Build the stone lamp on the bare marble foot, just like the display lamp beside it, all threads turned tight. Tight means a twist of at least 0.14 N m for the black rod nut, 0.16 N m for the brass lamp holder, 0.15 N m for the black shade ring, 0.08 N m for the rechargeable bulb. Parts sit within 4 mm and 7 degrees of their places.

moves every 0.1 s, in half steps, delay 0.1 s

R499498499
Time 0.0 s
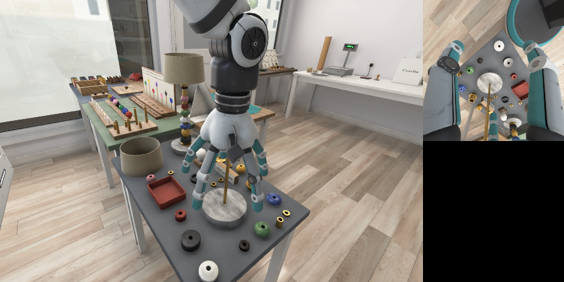C529 R509566333500600500442500581158t500410647i585472647m553573647r447573647l415472647e439440293

R486498498500498500500
R466498498500496500500
R445498501500492500500
R429498503500490500500
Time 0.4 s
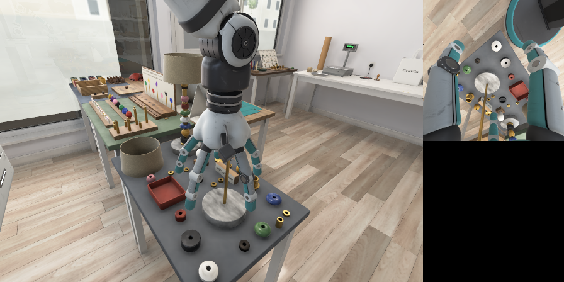C529 R504566333500600500440500580158t500410647i585472647m553573647r447573647l415472647e437439292

R434498501500490500500
R450498501500492500500
R473500500501494501500
R489500498
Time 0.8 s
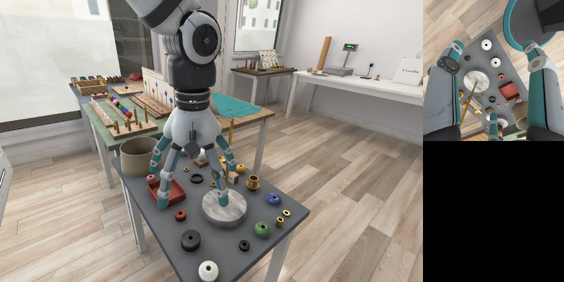C529 R491566334500600499435501576158t500410647i585472647m553573647r447573647l415472647e429437289

hold
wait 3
R500498497
R500496494
hold
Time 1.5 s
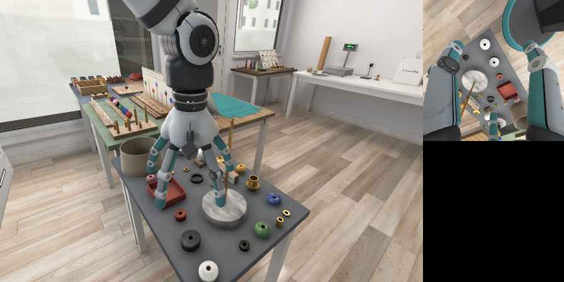C529 R491566334500600500434500575158t500410647i585472647m553573647r447573647l415472647e428436289

R500498497
hold
hold
B501504500
B502514500
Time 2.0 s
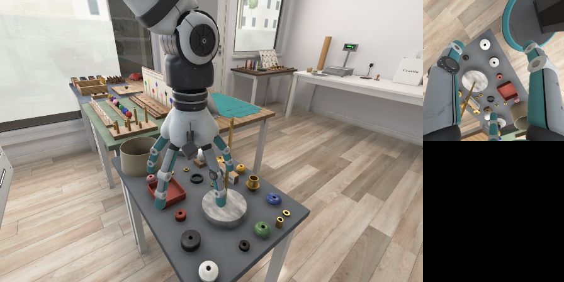C529 R491566334500600500434500575158t500410647i585472647m553573647r447573647l415472647e428436289

B505528500
B507541500
B509551500
B510557501
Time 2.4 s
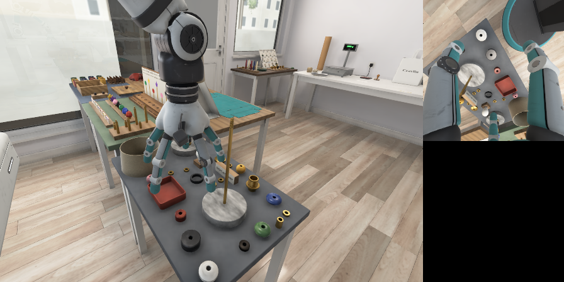C529 R485566346500600500434500575158t500410647i585472647m553573647r447573647l415472647e423436299

B511559501
B511558500
B510554500
B508546500
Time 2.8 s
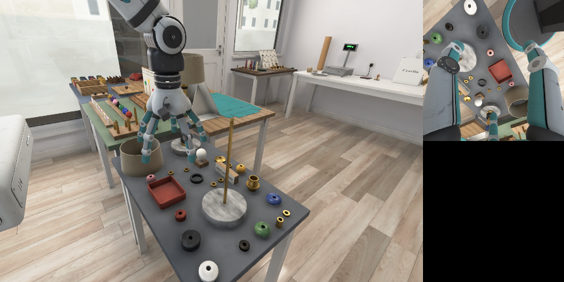C529 R472566373500600500434500575158t500410647i585472647m553573647r447573647l415472647e410436328

B506536500
B504524500
B502510500
hold
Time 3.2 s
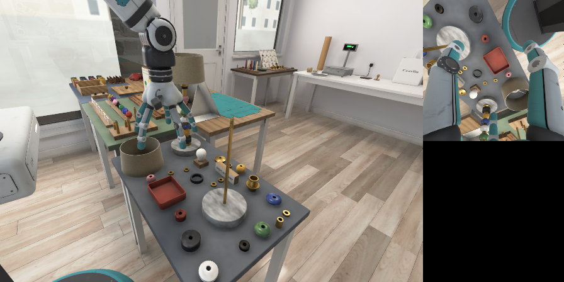C529 R467566383500600500434500575158t500410647i585472647m553573647r447573647l415472647e405436337

hold
hold
hold
hold
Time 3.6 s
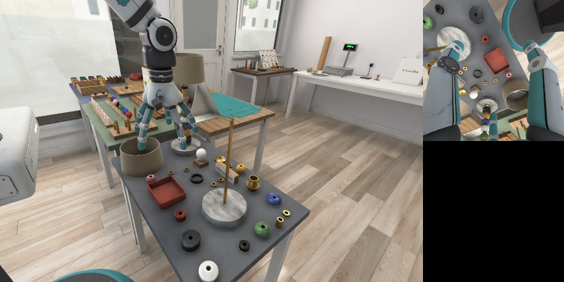C529 R468566382500600500434500575158t500410647i585472647m553573647r447573647l415472647e405436337

hold
hold
hold
Ri504499498l496499498
Ri512496494l488496494
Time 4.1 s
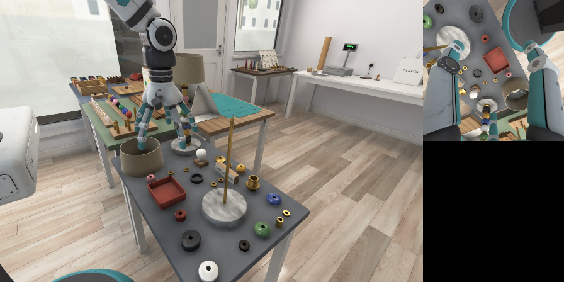C529 R467566382500600500434500575158t500410647i586472646m553573647r447573647l414472646e405436338

Ri513496493l487496493
Ri517495490l483495490
Ri513496491l487496491
Ri512496491l488496491
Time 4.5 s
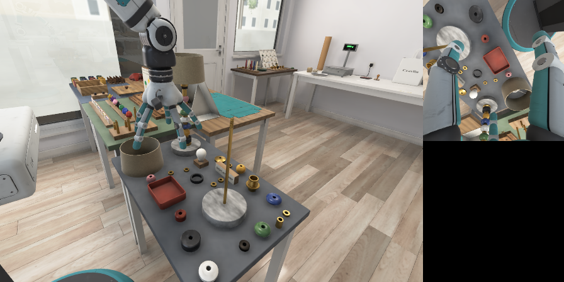C529 R467566382500600500434500575158t500410647i602467638m553573647r447573647l398467638e405436338

Ri509497493l491497493
hold
R500500500t500501500m499499500r501499500
R510508512500494500500t500505500m497496500r503496500
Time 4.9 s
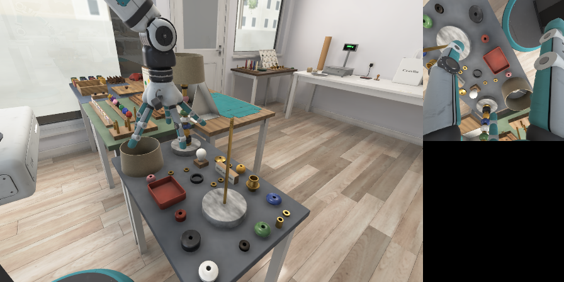C529 R467566382500600500434500575158t500410647i612464630m553572647r447572647l388464630e405436338

R524516527500486500500t500508500m495494500r505494500
R540530548500478500500t500510500m494492500r506492500
R552538565500474500500t500510500m494492500r506492500
R558544573500470500500t500508500m494492500r506492500
